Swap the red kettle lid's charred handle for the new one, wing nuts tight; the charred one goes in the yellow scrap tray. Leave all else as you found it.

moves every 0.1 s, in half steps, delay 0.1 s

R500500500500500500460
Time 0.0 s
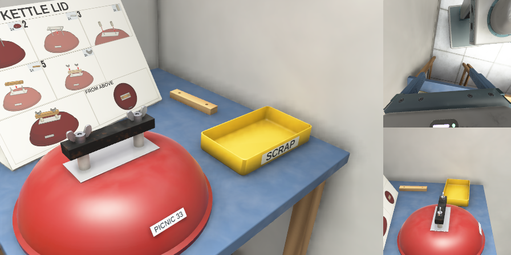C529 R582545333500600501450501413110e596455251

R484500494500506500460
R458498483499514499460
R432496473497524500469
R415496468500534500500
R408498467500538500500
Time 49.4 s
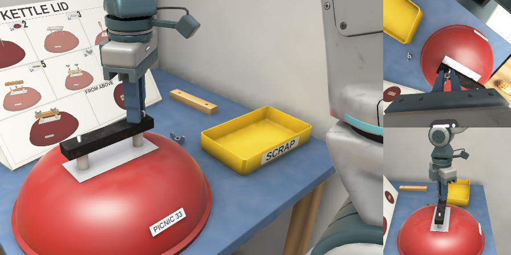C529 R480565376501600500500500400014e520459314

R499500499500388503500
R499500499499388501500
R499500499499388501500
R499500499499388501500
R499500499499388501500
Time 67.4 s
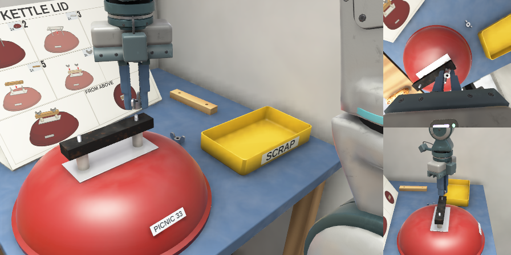C529 R482557376500600500598500521014e527457312

R578482493500528500500
R590512491500530500500
R590538491500530500500
R583554492499530499500
R575566493500530497500
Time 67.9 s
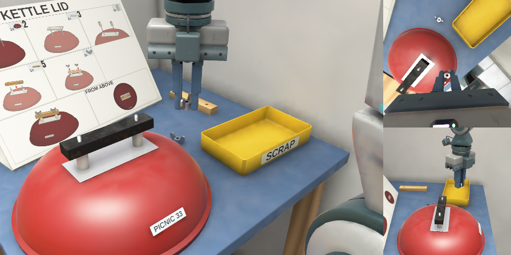C529 R505561374499600500600501494014e534455306

R569572493501530499500
R563578493500530500500
R553584492500530500500
R539588496501530499500
R530588497501528499500e470522565
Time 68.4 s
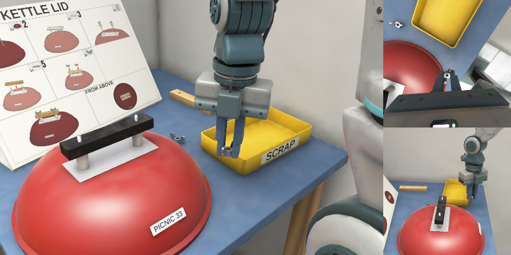C529 R520583372500600500594500466014e532458316

R518578498500524500500e469524564
R510562498500518500500
R504540498500510500500
R501524499500504500500
R500512500
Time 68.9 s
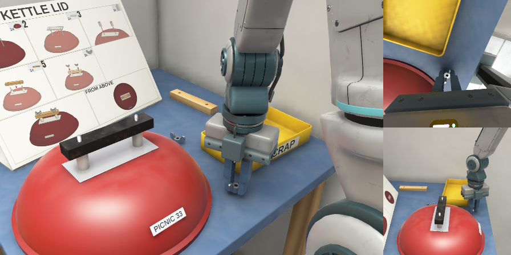C529 R523598372500600499588500453014e527463329

hold
hold
hold
R500498500500500500532
hold
R500500500
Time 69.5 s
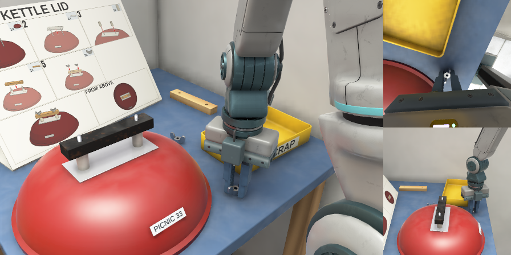C529 R523599372500600499588500453043e527463329

hold
hold
hold
R494474500500504500500
R487446499500506500500
R473426497501510499500
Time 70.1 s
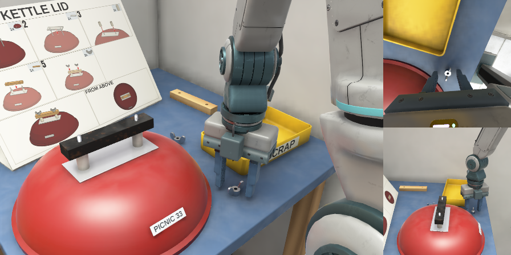C529 R522593372500600500587500451046e528461324

R462418497500512500500
R450414498500512500500
R446416497500512500500
R443418497500514500500
R440420497499514499500
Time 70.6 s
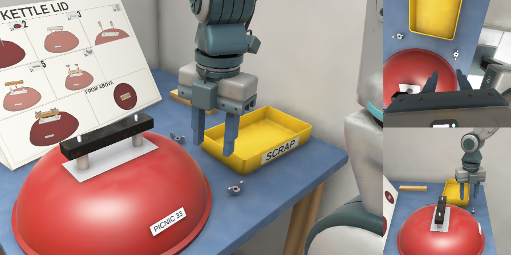C529 R509570371500600500581500441046e533456307

R433426496499512499500
R423434495500512500500
R415450492500514500500
R409464492499514501500
R405482494499512501500
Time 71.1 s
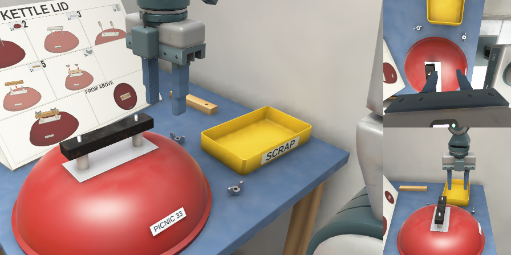C529 R487554369500600500572500431046e531456304

R408496494500510500500
R428510493500510500500
R450518495500508500500
R477514498
hold
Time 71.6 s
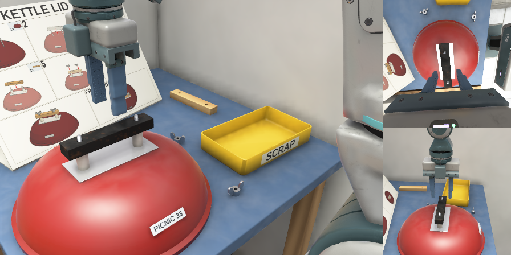C529 R470556368501600500567499426046e523458309

hold
hold
R501500501
R500500500
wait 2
R501524501
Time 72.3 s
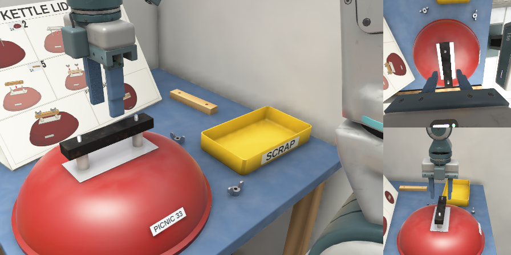C529 R470556368500600500567500426046e523458309

R501548501
R499558501
R500550500
R501530499
hold
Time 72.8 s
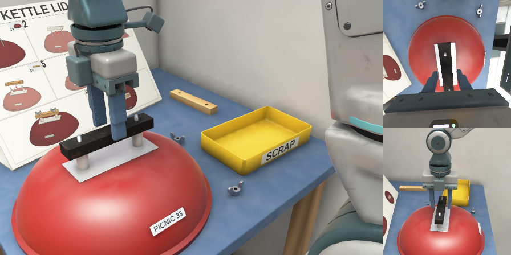C529 R471568368501600500567499426046e519460314

R500500500
R499500501501500501460
R499500501500500500460
R500500500500500500472
R500500500
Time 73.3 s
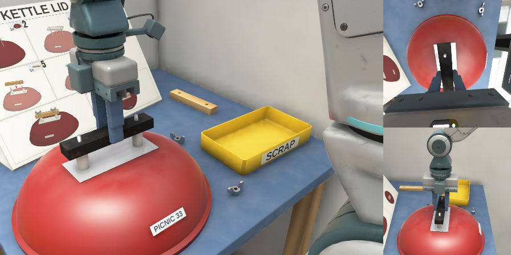C529 R471568368500600500567500426027e518460314

hold
hold
hold
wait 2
R500484500
R500468500
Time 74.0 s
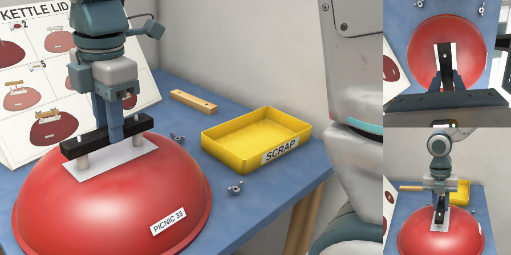C529 R471567368500600500567500426027e519459313

R500460500
R503460503
R513458509
R531460520
R555470534
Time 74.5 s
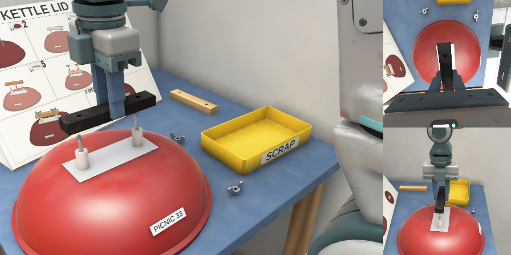C529 R474556370500600500567500426027e524458310

R573482548
R583494552
R586502554
R586508554500502500500
R584514556
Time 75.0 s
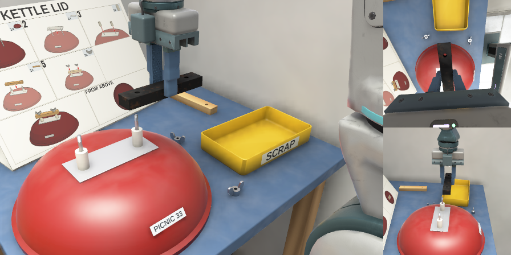C529 R496555383500600500567500426027e529457312

R583522555500502500500
R581528553500502500500
R580534549
R577540549500502500500
R577542549501504499500
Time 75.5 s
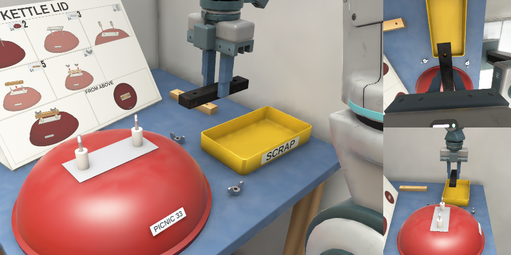C529 R518563397500600499566500425027e529460323

R577544549
R573546545501502501500e500524557
R567548542500502500500
R551544533501502499500
R535536521
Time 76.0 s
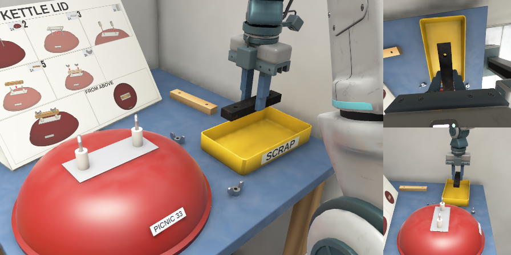C529 R536576409500600499564499423027e530466337

R516520509
hold
hold
R500498500
R500504500
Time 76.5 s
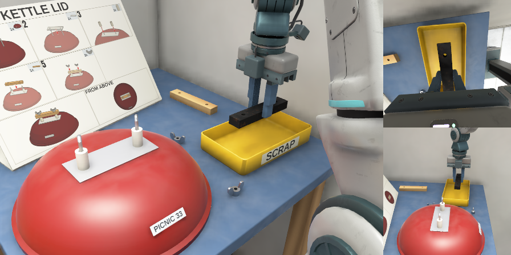C529 R538578410500600500564500423027e530468339

R500528500
R500556500
R500572500
R501570499
R500554497
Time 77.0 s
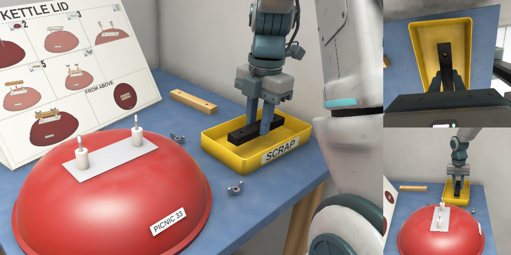C529 R539592410500600500564499423027e530473347

R500534500
R500516500
hold
hold
R499500499499500501519
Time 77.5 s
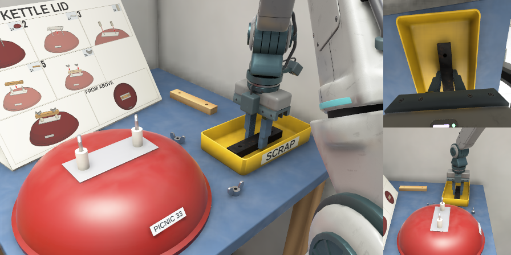C529 R539597410500600500564500423027e529475350

hold
hold
hold
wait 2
R500484500
R500466500500502500500
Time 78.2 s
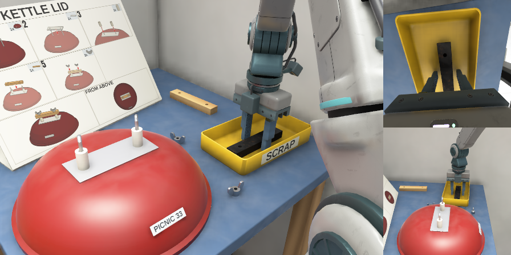C529 R538596410500600499564500423046e530474349

R500454503500512500500
R496450507500522500500
R488448519500530500500
R481452526500534500500
R475462539499536499500
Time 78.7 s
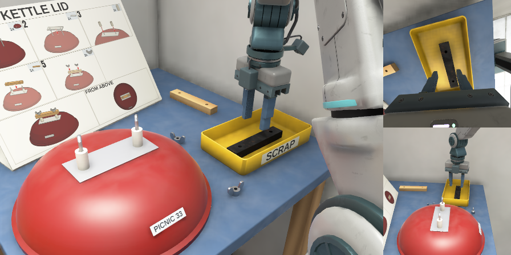C529 R536583414500600500546500411046e528471344

R471474547499536499500e467518516
R467486551500536500500
R464494551500536500500
R465500552500536500500
R465502552500538500500
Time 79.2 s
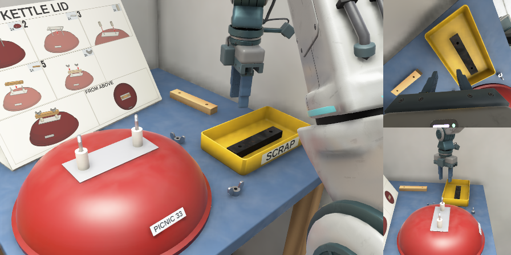C529 R527579427500600499513499401046e520477350

R465502552501538499500
R465502552501536499500
R465502552500536500500
R467502554500536500500
R467502554500536500500
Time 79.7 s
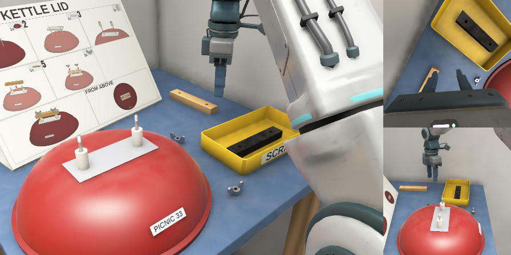C529 R518579441500600499479500402046e514488360

R464502554500536500500
R465504552500536500500
R465506552501536501500
R467508554501538501500
R468512552501536499500
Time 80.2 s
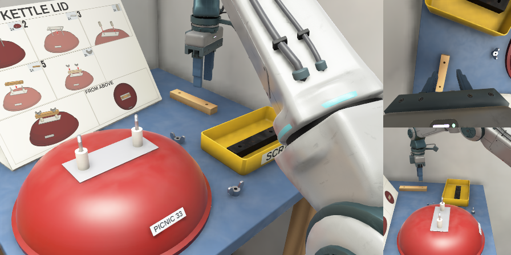C529 R509580456500600500447499415046e511504370

R474522544501534499500
R479528532500530500500
R489518517
R497506506501506501500
hold
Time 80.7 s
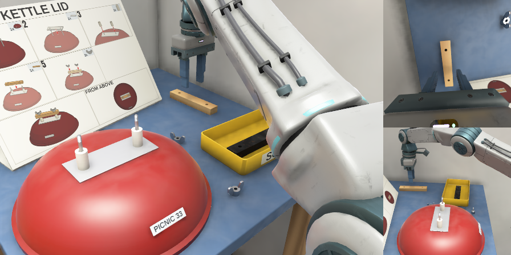C529 R504585463500600500430500428046e511516376

R500500500500500500500
R500502500
hold
hold
hold
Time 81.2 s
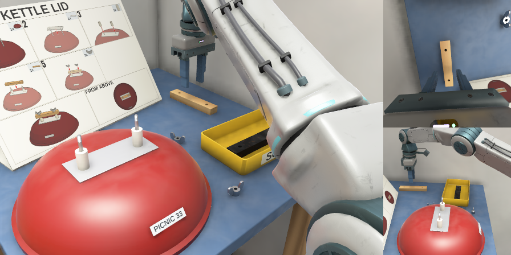C529 R504585463500600500430500428046e511516376

hold
hold
R501514499500500500495
R503532494
R503544494500498500500
R501544496
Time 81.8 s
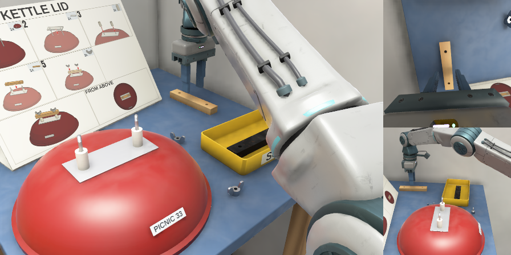C529 R505591462500600500431500428041e510516376

R501540499e490516502
R500532500
R499518499
R500506500
R500500500
